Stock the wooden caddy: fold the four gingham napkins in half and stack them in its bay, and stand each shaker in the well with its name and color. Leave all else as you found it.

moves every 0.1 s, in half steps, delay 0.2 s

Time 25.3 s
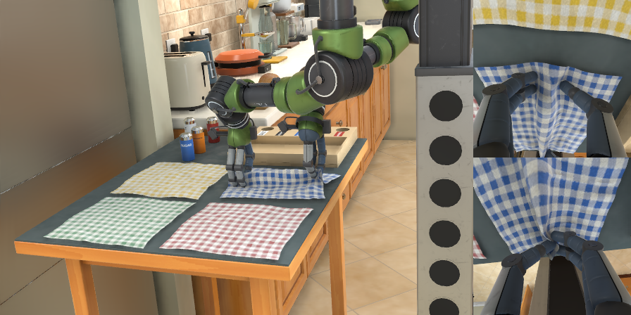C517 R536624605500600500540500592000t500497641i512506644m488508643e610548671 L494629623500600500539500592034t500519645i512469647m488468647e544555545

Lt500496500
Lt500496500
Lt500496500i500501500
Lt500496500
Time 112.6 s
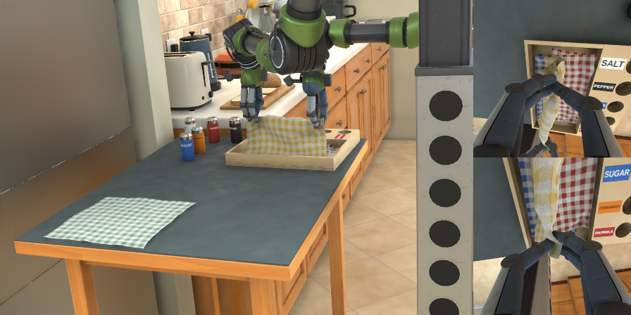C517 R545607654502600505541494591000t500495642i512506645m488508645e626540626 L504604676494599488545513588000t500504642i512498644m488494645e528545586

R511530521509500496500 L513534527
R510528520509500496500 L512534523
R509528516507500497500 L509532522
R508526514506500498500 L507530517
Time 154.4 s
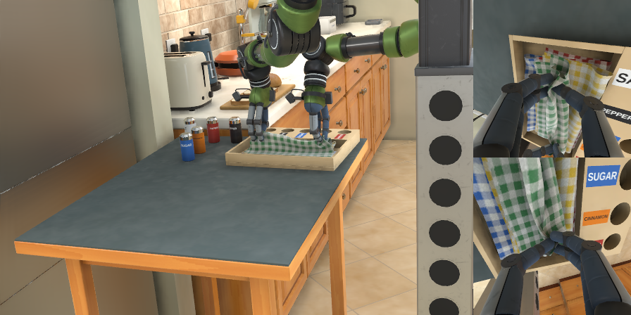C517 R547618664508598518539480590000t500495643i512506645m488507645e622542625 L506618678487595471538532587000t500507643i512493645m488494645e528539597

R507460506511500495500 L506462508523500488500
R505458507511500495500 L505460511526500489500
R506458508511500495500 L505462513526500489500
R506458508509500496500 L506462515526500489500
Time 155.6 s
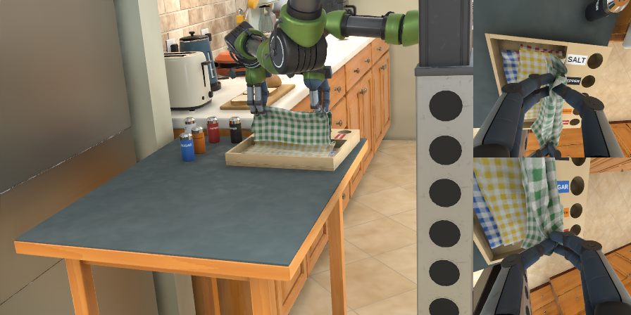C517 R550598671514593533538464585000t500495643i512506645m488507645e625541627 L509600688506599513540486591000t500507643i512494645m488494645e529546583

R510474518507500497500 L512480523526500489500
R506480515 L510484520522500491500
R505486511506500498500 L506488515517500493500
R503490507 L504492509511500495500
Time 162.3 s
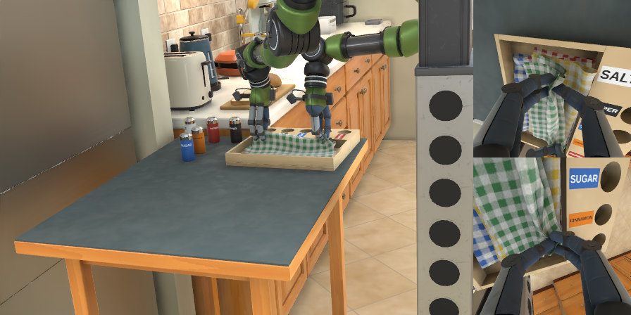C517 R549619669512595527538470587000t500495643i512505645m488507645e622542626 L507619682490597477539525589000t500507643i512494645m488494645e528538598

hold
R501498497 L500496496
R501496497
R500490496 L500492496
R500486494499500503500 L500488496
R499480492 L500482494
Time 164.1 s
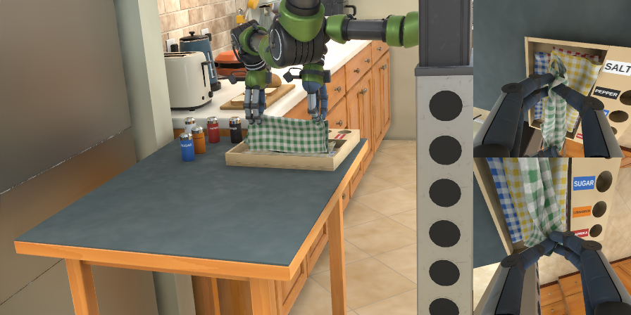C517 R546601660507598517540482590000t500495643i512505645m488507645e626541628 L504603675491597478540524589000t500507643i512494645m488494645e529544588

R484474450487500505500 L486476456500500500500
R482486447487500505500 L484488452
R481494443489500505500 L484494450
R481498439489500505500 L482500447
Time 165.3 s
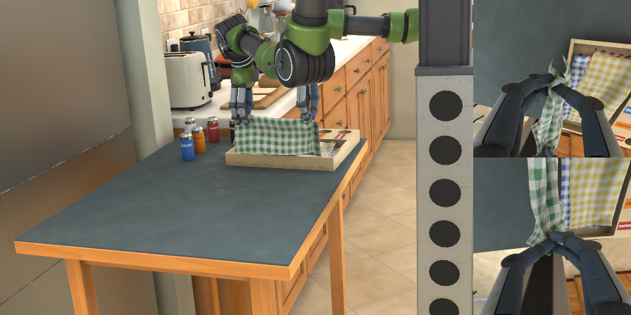C517 R536596633498600497540503591000t500495643i512505645m488507645e630542650 L495600651491597479540523589000t500507643i512494645m488494645e531551569

R513536531500500500500 L508544520493500503500
R520532548506500498500 L514536533493500505500
R525526555509500496500 L516526539495500504500
R524524557513500495500 L519520540495500504500
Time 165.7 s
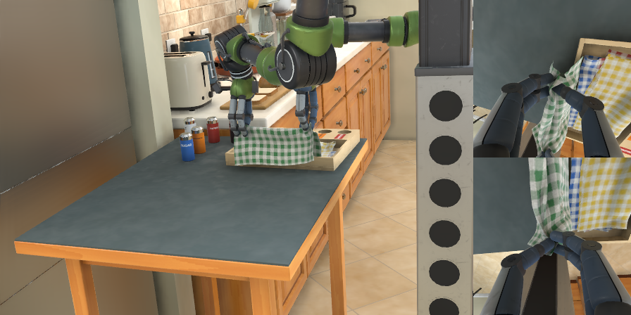C517 R536602635497600495540506591000t500495643i512505645m488507645e630541644 L495608651489596475539527588000t500507643i512494645m488494645e531551572

R525522559515500494500 L518516542494500502500
R525522559517500493500 L518514542494500502500
R524524557517500493500 L519512544494500502500
R522526554517500493500 L518514542
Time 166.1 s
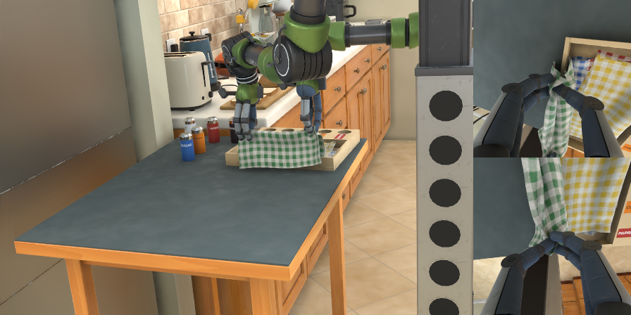C517 R540606645500600502540499592000t500495643i512505645m488507645e629541636 L498611658487595471539531587000t500507643i512494645m488494645e530548579

R521526550515500494500 L518514542496500502500
R519524544513500495500 L516514539
R516524539511500495500 L517514536497500503500
R514524533509500496500 L515514531
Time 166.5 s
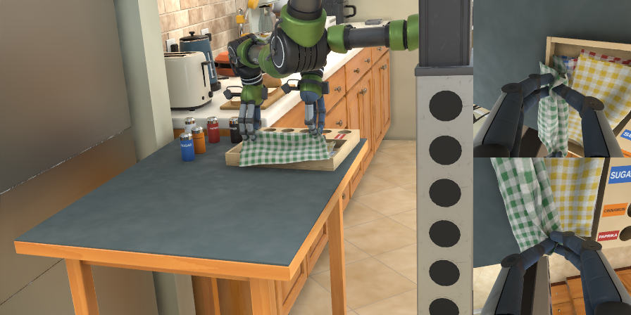C517 R544611654504599510540489591000t500495643i512505645m488507645e626541630 L501614665486594468538535586000t500507643i512494645m488494645e529545587

R511524526507500497500 L513514527
R509522522506500498500 L511514521498500501500
R507520517506500498500 L510512518
R507518512 L507510512498500501500
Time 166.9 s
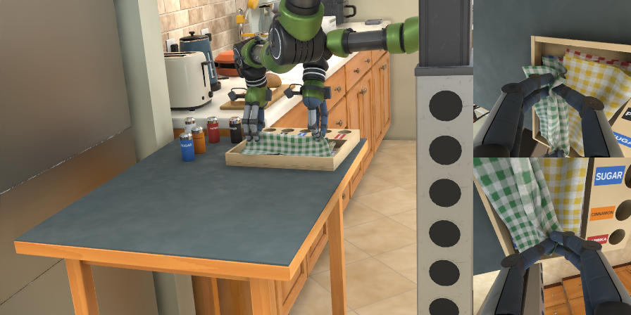C517 R546615660506599515540484590000t500495643i512505645m488507645e624542627 L503616671485593467538536585000t500507643i512494645m488494645e529541593

R506516508 L506508508
R504512505 L504506505
R503506503 L503504503
hold
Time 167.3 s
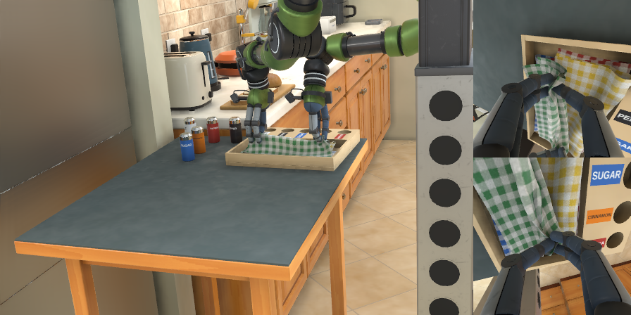C517 R547618663507598517540482590000t500495643i512505645m488507645e622542626 L504618673485593466538537585000t500507643i512494645m488494645e528539597

R502500499
hold
hold
Rt500507496i500494497m500494497 L501498497502500499500t500492496i500507497m500506497
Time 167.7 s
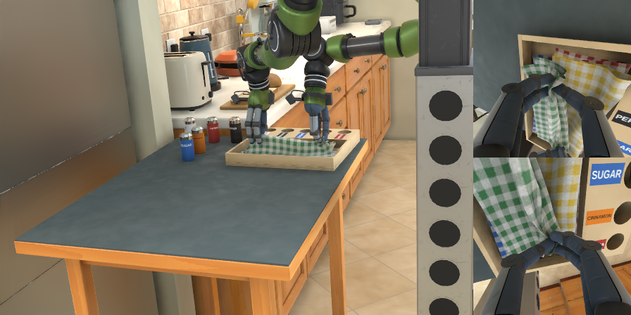C517 R547619663507598517540482590000t500495643i512505645m488507645e622542625 L504619674485593466538537585000t500507643i512494645m488494645e528539597

Rt500496500i500504500m500503500 L501498497506500498500t500503500i500497500m500497500
R501498497502500499500t500484503i500515502m500514502 L501498497511500495500t500515502i500486502m500486502
Rt500480503i500519502m500517502 L502498499517500493500t500519503i500482502m500482502
R500498500t500483503m500515502 L502500499522500491500m500484502
L502498499524500490500
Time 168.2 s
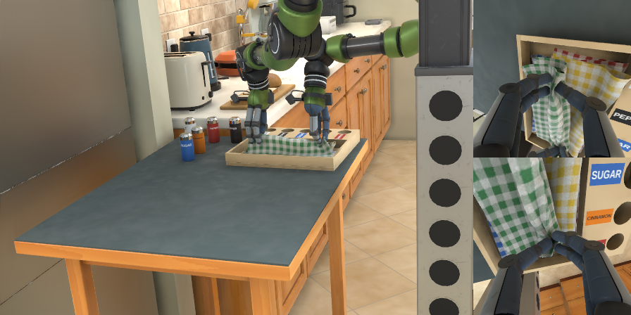C517 R547619663507598517540481590016t500483645i512516646m488517646e622542626 L504619674487595471539532586016t500517645i512484646m488484646e528541594

R500500500502500499500m500503500 L501500497524500490500t500503500
Rt500499500 L501498497524500490500m500499500
L502498499524500490500
R502498499 L502498499524500490500
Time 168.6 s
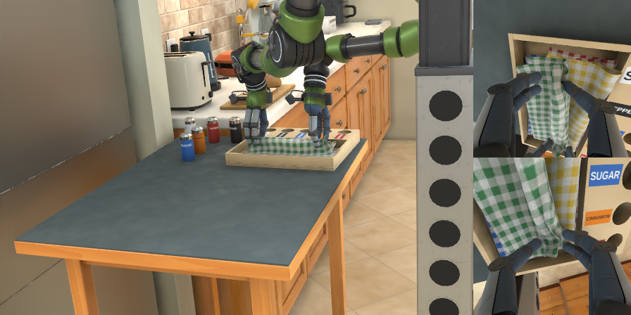C517 R547619663508598518540481590033t500475646i512524647m488524647e622542626 L505619674493598484540518590033t500525646i512476647m488475647e529545587

L502500499518500492500
R502498499 L501500497513500495500
L501500497507500495500
hold
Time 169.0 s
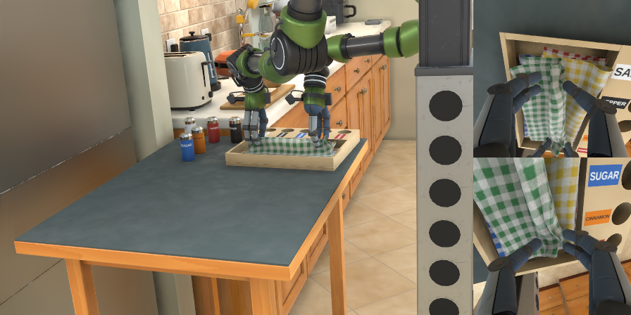C517 R547619664508598518540480590033t500475646i512525647m488524647e622542626 L505619675498600495541505591033t500526646i512475647m488475647e529547582

L502498499502500499500
hold
hold
hold
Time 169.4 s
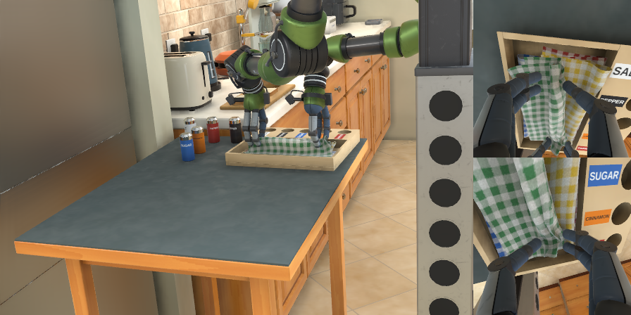C517 R547619664508598518540480590033t500475646i512525647m488524647e622542626 L505619675499600497541504591033t500526646i512475647m488475647e529547581

R501500497502500499500 L501500497504500498500
R501500497504500498500 L501500497507500497500
R501500497506500498500 L500504496515500494500
R502498499506500500500 L501506493522500491500
R502498499510500498500 L501508491531500487500
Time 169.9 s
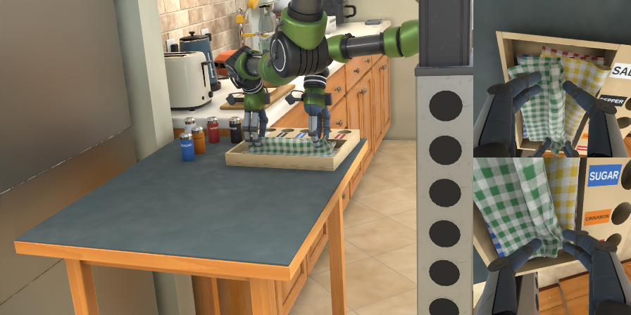C517 R547619664508598519540480590033t500475646i512525647m488524647e622542626 L505619675499600498541502591033t500526646i512475647m488475647e529547581

R503498501511500495500 L501504491539500484500
R503500501511500495500 L500502494538500482500
R502500506511500495500 L501500497534500483500
R504500509509500496500 L503498507528500488500
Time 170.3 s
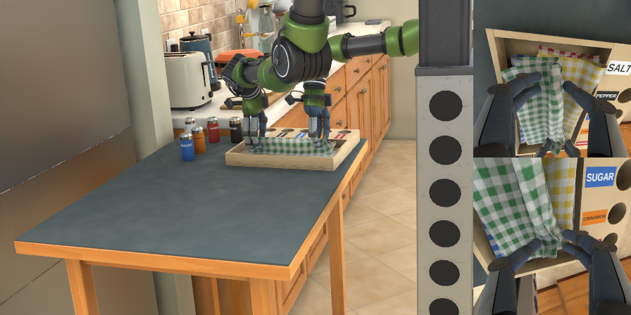C517 R547619664510596524539474588033t500475646i512525647m488524647e624542630 L505620674507598517540482590033t500526646i512475647m488475647e530551572

R505500513509500496500 L506498515520500492500
R509500516509500496500 L508498520515500494500
R509500516507500497500 L510498524509500496500
R509498516507500497500 L512498523507500497500
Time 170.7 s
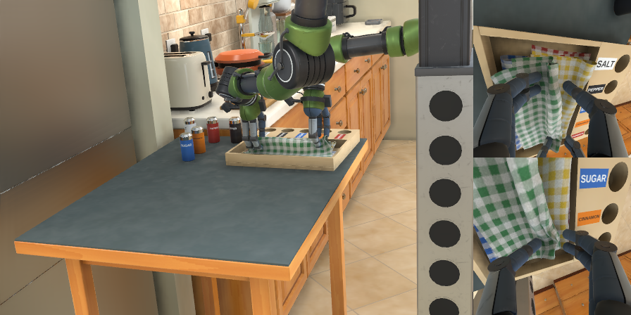C517 R548619666512595529538469587033t500475646i512525647m488524647e625542631 L505620676514594531538466586033t500526646i512475647m488475647e530551570

R509498516507500497500 L512496523506500498500
R506498515 L510496520
R505498513506500498500 L508496518504500498500
R504498509 L507496512
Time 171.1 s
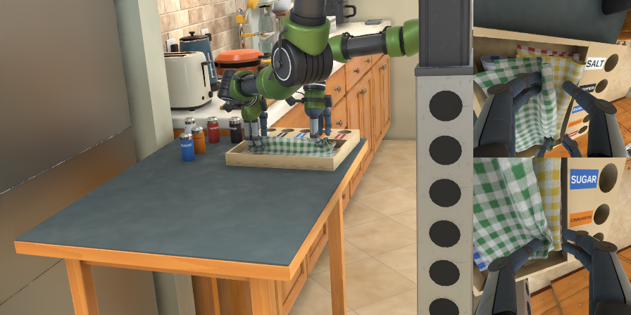C517 R549619669514593533538464585033t500475646i512525647m488524647e624542630 L507620680516592535537461584033t500526646i512475647m488475647e529550572

R502498506 L506496508
hold
R502498499
hold
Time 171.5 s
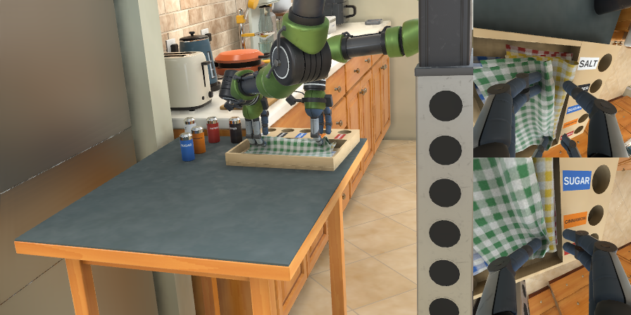C517 R550619671515592535537462585033t500475646i512525647m488524647e624542630 L508619683517592537537460584033t500526646i512475647m488475647e529550574

hold
R502498499502500499500 L503500501
R503498501 L504500505
R502498506504500498500 L505498513
R504496509506500498500 L508498520
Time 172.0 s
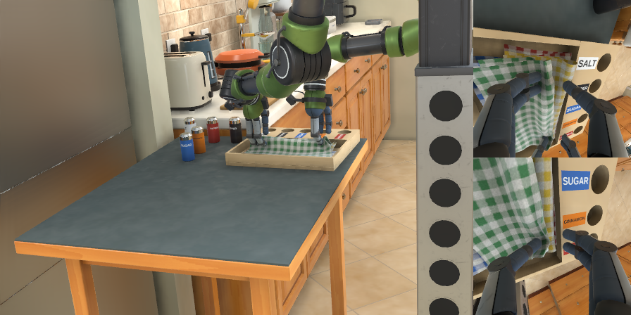C517 R550619671515592536537461584033t500475646i512525647m488524647e624542630 L508619683517592537537460584033t500526646i512475647m488475647e529550574

R505496513507500497500 L512496528
R508494514 L513494531
R508490514506500498500 L513490531
R508486514 L513486531498500501500
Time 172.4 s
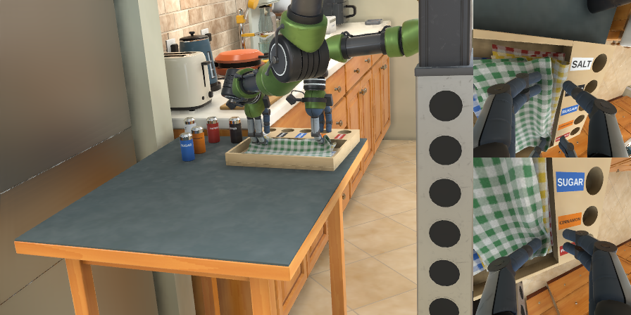C517 R550618673517591538537458583033t500475646i512525647m488524647e624542630 L510619688517592536537460584033t500526646i512475647m488475647e528548578

R506482510506500498500 L512482528497500503500
R505480507 L509478522495500504500
R502478504 L506474519493500503500
R501478502500500500500 L504472514491500504500
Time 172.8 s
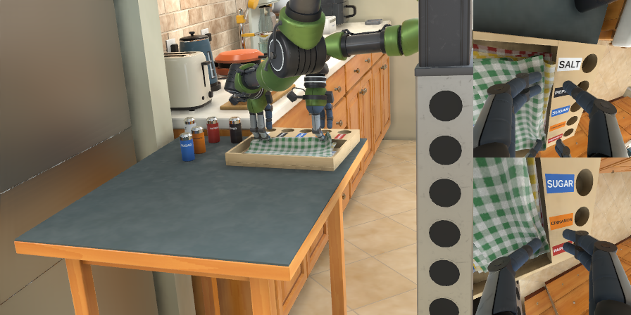C517 R551616676518590540536456582033t500475646i512525647m488524647e623542628 L512617692516592535537461584033t500526646i512475647m488475647e528547581

R500478500498500501500 L500474511489500505500
R500478500 L500476506491500504500
R499484498 L500480504
R499488498 L500486500496500502500
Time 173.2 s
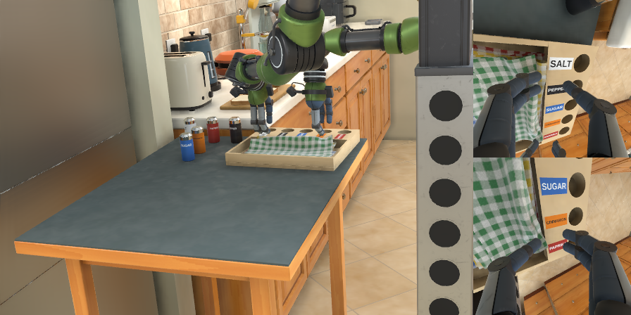C517 R551612676517590540536456582033t500475646i512525647m488524647e623542628 L512613695513595530538468586033t500526646i512475647m488475647e528546585

L502492499
hold
hold
L501498497
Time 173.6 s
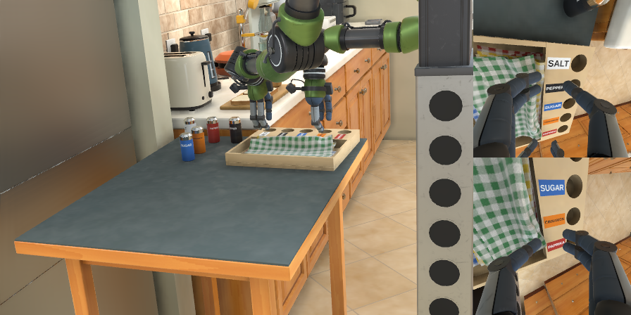C517 R551611676517590540536456582033t500475646i512525647m488524647e623542628 L512611695513595528539469587033t500526646i512475647m488475647e528545585

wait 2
R500500494 L499500487504500498500
R497502488 L500502478507500497500
R495506483502500499500 L500506468511500495500
R493508479 L500508463515500494500
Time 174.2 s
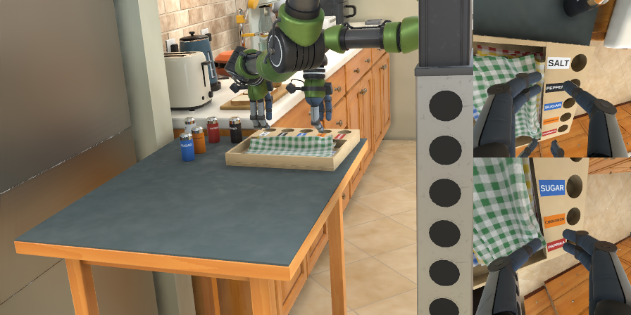C517 R551611676517590540536456582033t500475646i512525647m488524647e623542628 L512611694514595529538468587033t500526646i512475647m488475647e528546584

R493512477504500498500 L499514461517500493500
R492514480504500498500 L498516464517500493500
R490520482504500498500 L498520470515500494500
R491524484504500498500 L498524475511500495500
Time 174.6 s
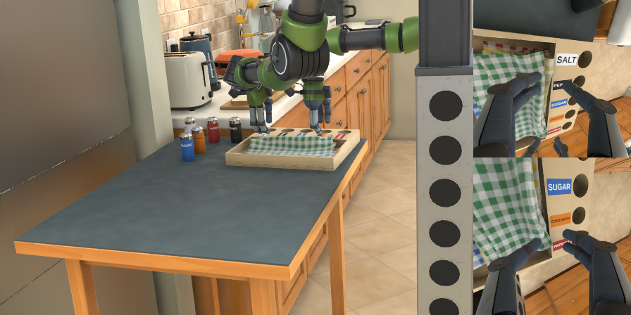C517 R549613673518589542536455582033t500475646i512525647m488524647e625542633 L512613689517591537537459583033t500526646i512475647m488475647e529549576

R492526486 L500528480509500496500
R494526485 L500530480
R494522485503500501500 L499524481506500498500
R496516484 L496516480
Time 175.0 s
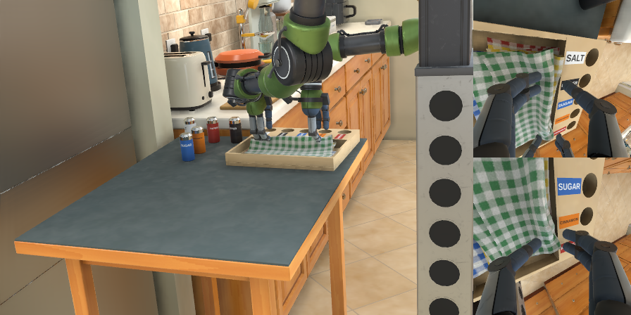C517 R548617671519588543536453581033t500475646i512525647m488524647e625543638 L511618685519588542536453581033t500526646i512475647m488475647e530550573

R495510483 L494510476
R495506483 L494504474
R495504483 L494502474
R496502484 L494500476
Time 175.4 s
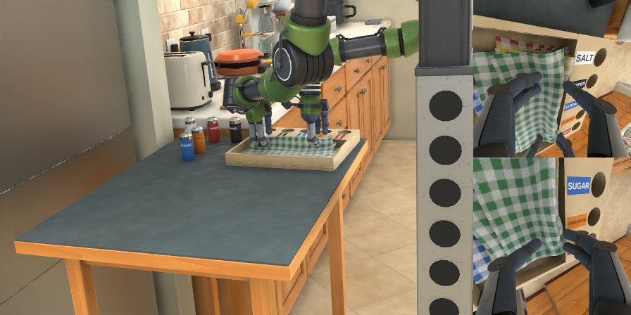C517 R547619668519588544536452580033t500475646i512525647m488524647e625544641 L510620682520588544536452580033t500526646i512475647m488475647e530551571

R496500486 L495500483
R497500488 L496500486
L498500490
R500498494
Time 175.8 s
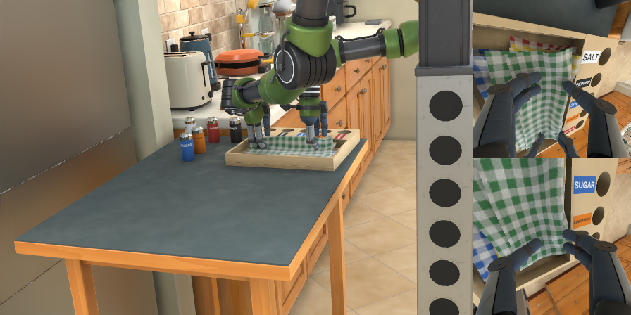C517 R546620666519588544536452580033t500475646i512525647m488524647e625544644 L509620679520588544536452580033t500526646i512475647m488475647e531552568

hold
hold
hold
R502502499
R502504499 L502502499
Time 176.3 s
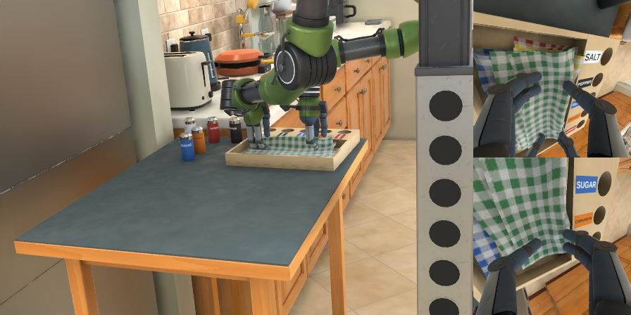C517 R546620665519588544536452580033t500475646i512525647m488524647e625544644 L509620678520588544536452580033t500526646i512475647m488475647e531552568

R504508498 L502504499
R504510498 L504506498
R503508497 L503506497
R502506495 L502506495
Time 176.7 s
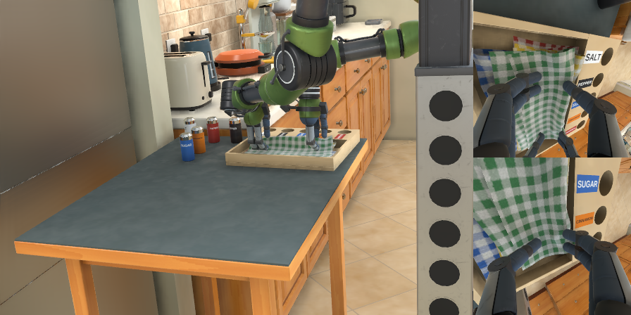C517 R546621665519588544536452580033t500475646i512525647m488524647e625544644 L509621678520588544536452580033t500526646i512475647m488475647e531552568

R499504492 L499504492
R498502490 L497500488
R497500488 L496498486
R498500490 L496498486
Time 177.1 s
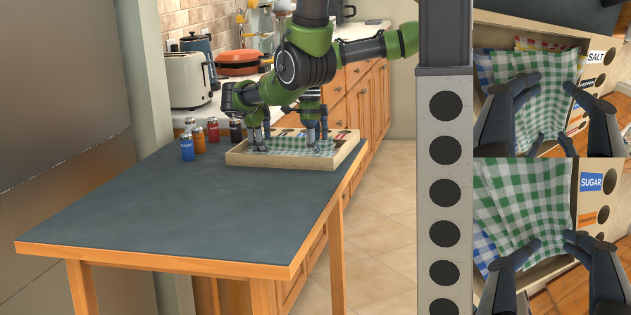C517 R546622665519588544536452580033t500475646i512525647m488524647e625544645 L509622677520588544536452580033t500526646i512475647m488475647e531552568

R499498492 L497500488
R500498494
hold
R500500496 L501498497
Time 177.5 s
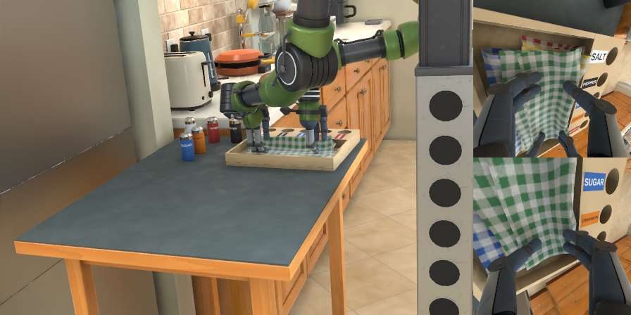C517 R546622663519588544536452580033t500475646i512525647m488524647e625544647 L509622676520588544536452580033t500526646i512475647m488475647e531552567

R501500497
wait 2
L502500499498500501500
R502502499496500502500 L500502500493500503500
R502502499493500503500 L501504502487500505500
R504504498489500505500 L501504502483500507500
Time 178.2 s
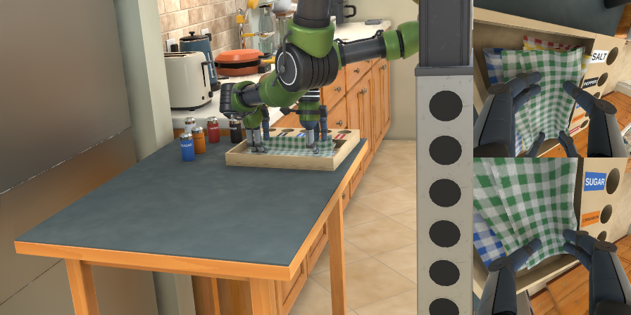C517 R545622663519588544536452580033t500475646i512525647m488524647e625544647 L508622676520588543536452580033t500526646i512475647m488475647e531552567

R503504497487500505500 L502502499482500510500
R502502495487500505500 L500502494484500509500
R499502492489500505500 L498502490486500508500
R498502490489500505500 L497502488487498505500
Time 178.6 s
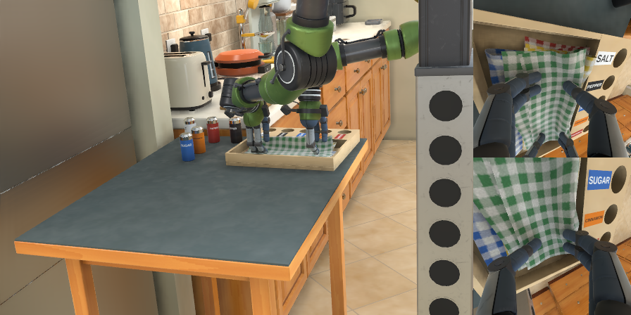C517 R546623663517591539537458583033t500475646i512525647m488524647e626544643 L508623676517592536537460584033t500526646i512475647m488475647e531552568

R498502490491500504500 L497500488489500505500
R498502490491500504500 L497500488489500505500
R499500492493500503500t500499500 L498500490
R500500494 L499500492494500502500
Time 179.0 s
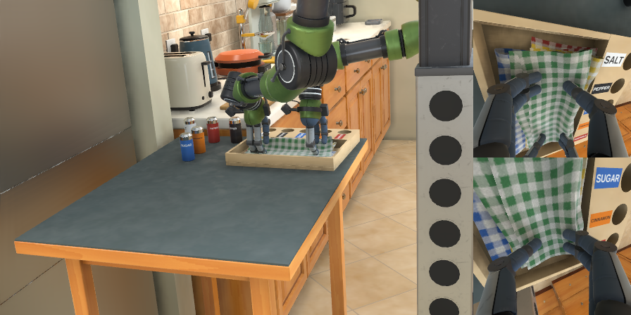C517 R545623662514594532538465586032t500475645i512525647m488524647e625543640 L508623674513595528539469587033t500526646i512476647m488476647e531551569

R500500496
hold
hold
hold
